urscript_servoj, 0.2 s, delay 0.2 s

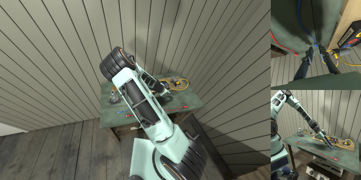R joints -53 57 -49 122 -34 10 -61, 505 -96 42, 32 -63 -71, 89 45 1, 25. Torso joints 351. Base. Camera -4 145 682, 63 9 -77, 14 -99 0
servoj([-0.9271, 0.9961, -0.8468, 2.1330, -0.5858, 0.1733, -1.0568])
rq_move(209)
set_torso([0.351])
set_base([0.000, 0.000, 0.0000])

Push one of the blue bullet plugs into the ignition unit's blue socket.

servoj([-0.8819, 1.0606, -0.8398, 2.1023, -0.5859, 0.1231, -1.0461])
